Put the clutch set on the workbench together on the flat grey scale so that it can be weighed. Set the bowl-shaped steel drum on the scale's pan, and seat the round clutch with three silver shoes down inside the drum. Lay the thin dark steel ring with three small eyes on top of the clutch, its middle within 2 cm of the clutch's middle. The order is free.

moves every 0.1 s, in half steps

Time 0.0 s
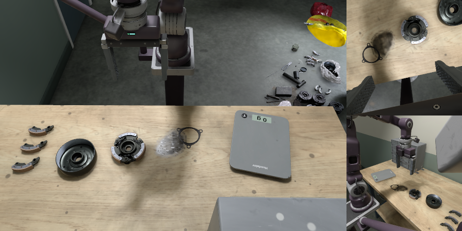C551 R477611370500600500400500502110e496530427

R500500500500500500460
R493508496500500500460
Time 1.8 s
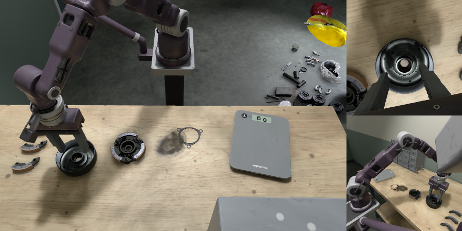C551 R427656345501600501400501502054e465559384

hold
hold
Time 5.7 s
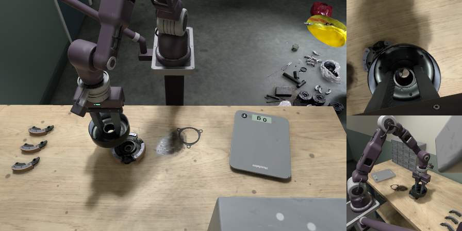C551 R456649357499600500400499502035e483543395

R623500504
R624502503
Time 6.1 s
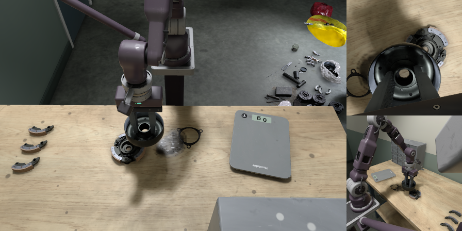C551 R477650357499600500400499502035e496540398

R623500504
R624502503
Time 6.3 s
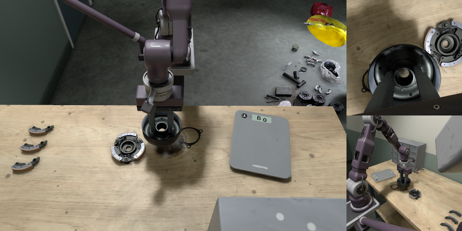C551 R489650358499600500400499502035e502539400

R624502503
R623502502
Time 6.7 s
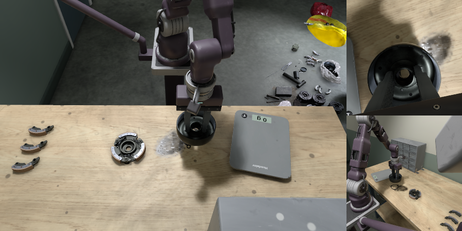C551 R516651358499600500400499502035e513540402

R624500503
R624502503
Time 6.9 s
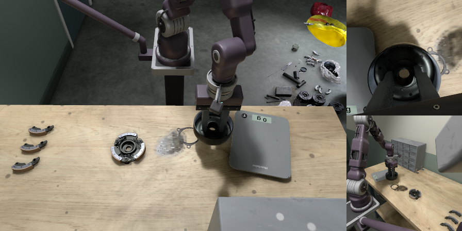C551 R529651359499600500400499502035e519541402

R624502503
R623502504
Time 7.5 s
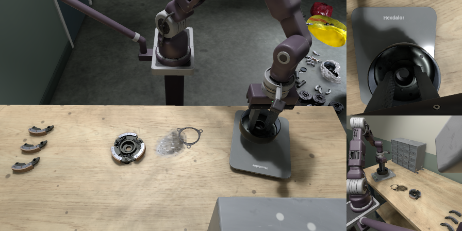C551 R561652360499600500400499502035e535547403

R535498499
hold
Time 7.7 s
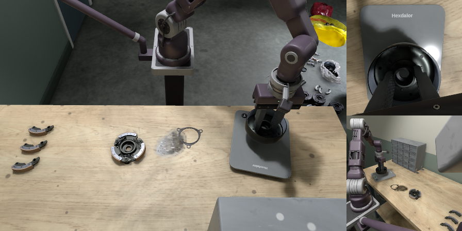C551 R564652360500600500400500502035e537549403

hold
hold
R495508483
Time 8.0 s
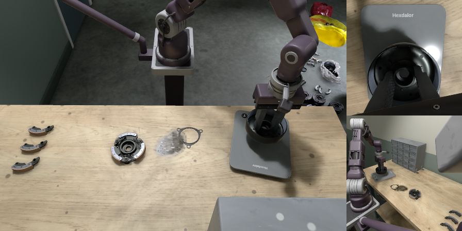C551 R564652360500600500400500502035e537549403

R494522467
R491536459
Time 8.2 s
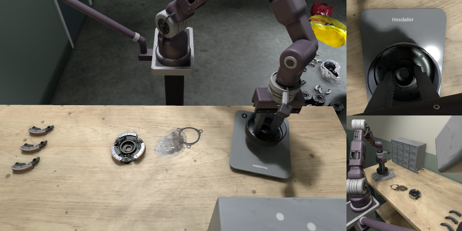C551 R563654358500600500400500502035e538551400

R494540464
R495534477
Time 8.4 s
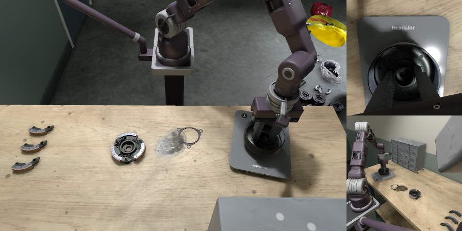C551 R562659353500600501400500502035e539554396

R499526490500500500516
R500512500
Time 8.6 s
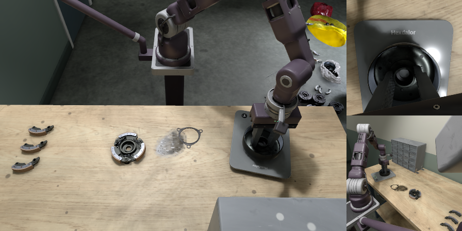C551 R562662352500600501400500502035e540556394

hold
hold
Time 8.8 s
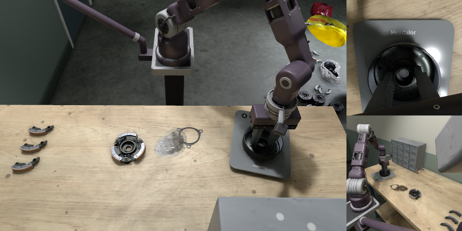C551 R562662352500600501400500502038e540556394

R500500500
hold
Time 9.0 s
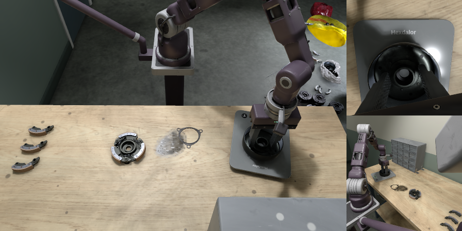C551 R562662352500600501400500502051e540556394

hold
hold
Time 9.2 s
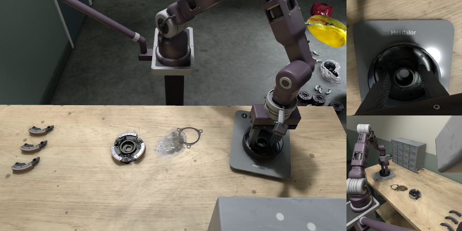C551 R562662352500600501400500502051e540556394

R500482500
R496462501500500500530
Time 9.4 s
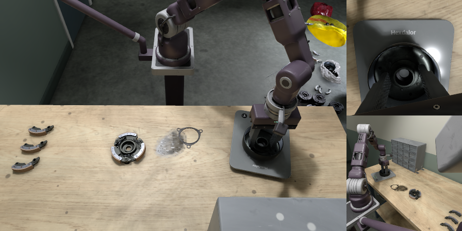C551 R562661352500600501400500502051e539555394

R477448505
R453448512500502500500
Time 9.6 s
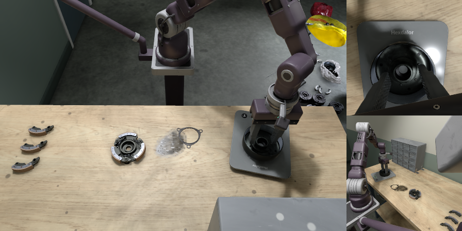C551 R560656352500600500400500502059e537552396

R423470518500504500500
R402496522500504500500
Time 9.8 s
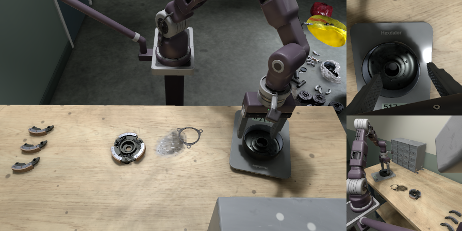C551 R554652354501600500400501503081e532548399

R390516524500506500500
R390522524500506503500
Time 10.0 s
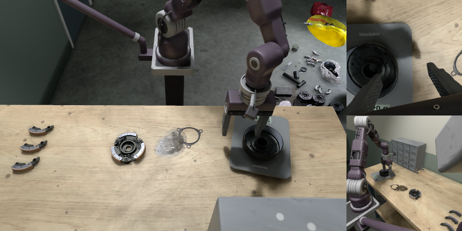C551 R543654356501600500400501505081e527545400

R390526524500506503500
R390526524501506501500
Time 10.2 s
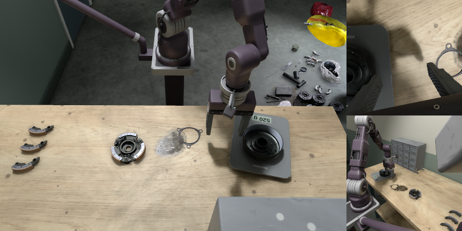C551 R532656359500600500400500507081e523543400

R398526523
R405524522501504501500
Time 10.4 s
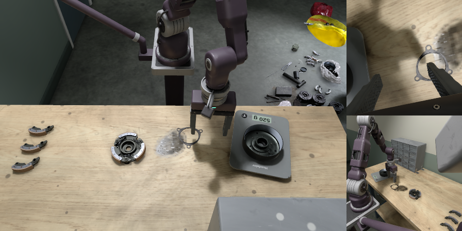C551 R521659361501600500400501509081e518542399

R425518517500502503500
R447512511
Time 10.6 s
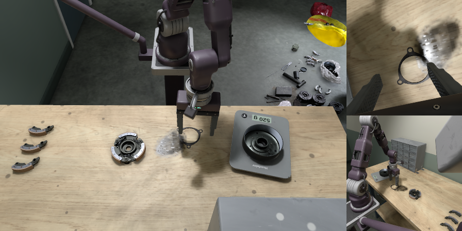C551 R513661363501600500400501510081e514542397

R473506506
hold
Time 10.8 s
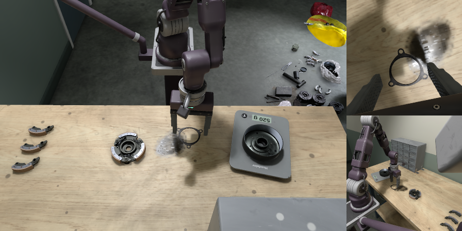C551 R510662364500600500400500510081e513542397

hold
hold
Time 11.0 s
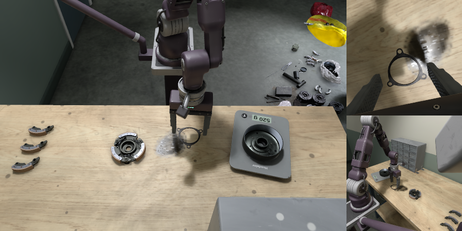C551 R510662364500600500400500510081e513542397

R500514500
R500526500
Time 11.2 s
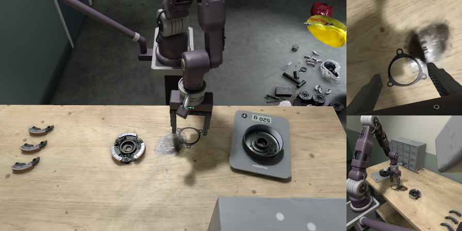C551 R510662364500600500400500510081e514543396

R500532500
R500526500
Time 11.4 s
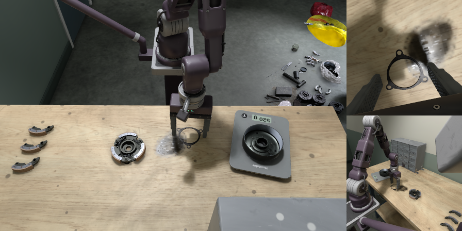C551 R510666364500600500400500510081e514545394

R500520500
R500514500
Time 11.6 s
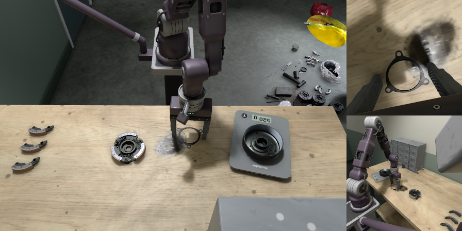C551 R510668364500600500400500510081e515546392

R500510500
hold
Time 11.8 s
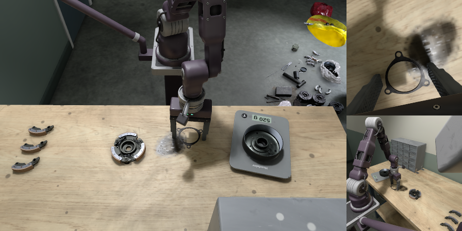C551 R510669364500600500400500510081e515546391

hold
R500504500500500500474
hold
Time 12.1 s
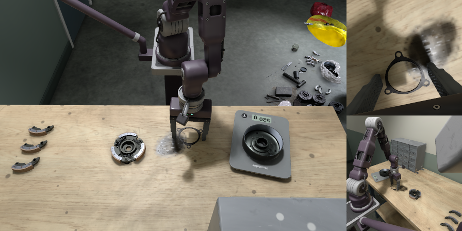C551 R509669364500600500400500510081e515546391

hold
hold
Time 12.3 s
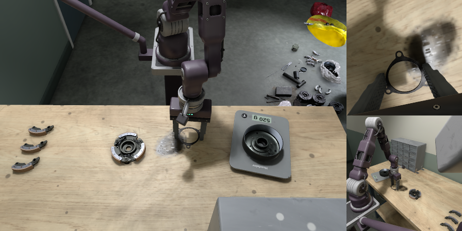C551 R509669364500600500400500510066e515546391

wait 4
R500486500500504500500
R493468498500510500500
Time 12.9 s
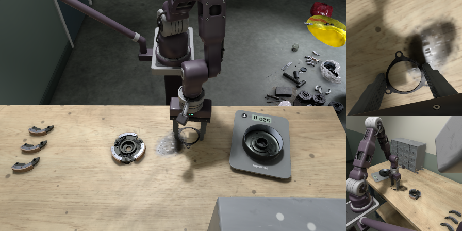C551 R509668364500600500401500511066e515546392

R476452492500520500500
R456452489500530500500
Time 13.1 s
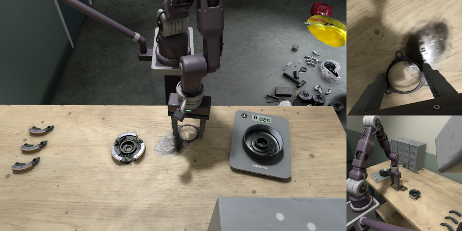C551 R508663363500600500401500517066e513543395

R445462486500536500500
R440476486500538500500
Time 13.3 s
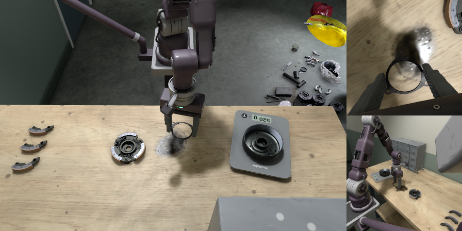C551 R502659362500600500404501528066e510541397

R440488486501538501500
R442494486501538501500
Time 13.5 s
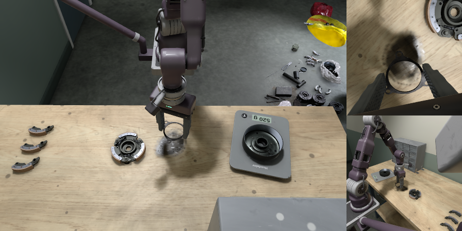C551 R496658361501600500409501541066e507541396

R444498484501538501500
R444500484499538501500
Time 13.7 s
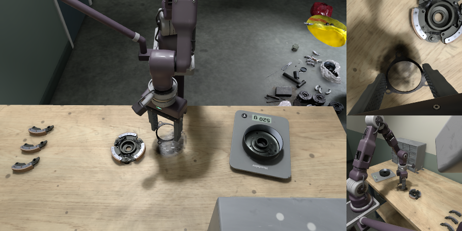C551 R491657359500600501415500553066e505542395

R445502486499536501500
R442504486499536501500
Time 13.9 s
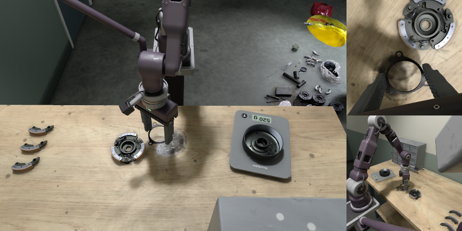C551 R485658358500600500423500563066e503543393

R441502484500536500500
R437502483500538500500
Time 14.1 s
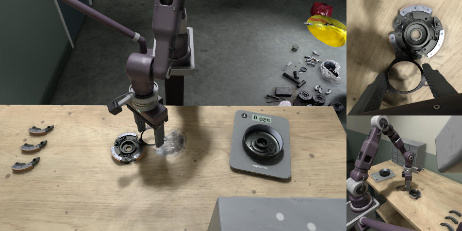C551 R479658356500600500431500573066e500544391

R431504483500536500500
R427504481500534503500
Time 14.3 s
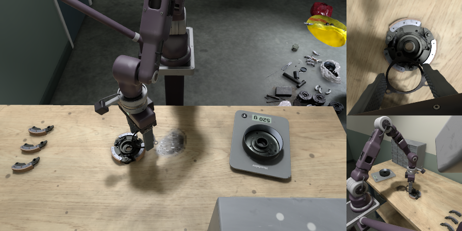C551 R472658354501600500441500581066e497546388

R437504486499524501500
R454502489499514501500
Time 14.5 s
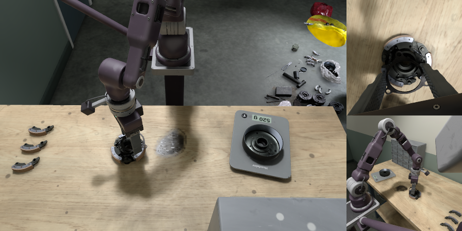C551 R466659353500600500449500586066e494548386

R473502492500506500500
hold
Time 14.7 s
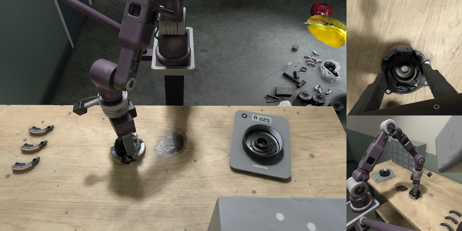C551 R463659352500600500451500587066e492549385

hold
R500500500499500501500
